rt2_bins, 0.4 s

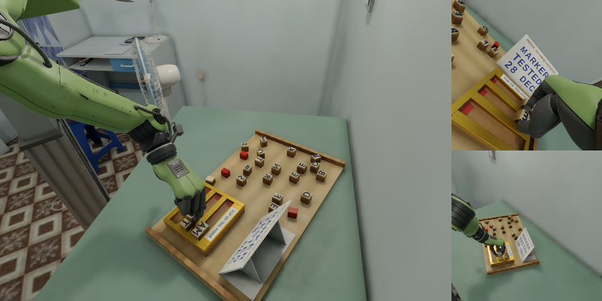R 136 -557 883, -20 -16 -97, 31 -95 9, 8, tips 17 30 124, 16 62 125, 7 45 63, -11 43 56. Base. Camera 46 -919 1361, 37 67 -64, 84 -54 -8

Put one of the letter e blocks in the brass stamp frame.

0 126 125 127 129 129 128 255 128 128 128 128 128 128 128 128 128 128 128 128 128 128 128
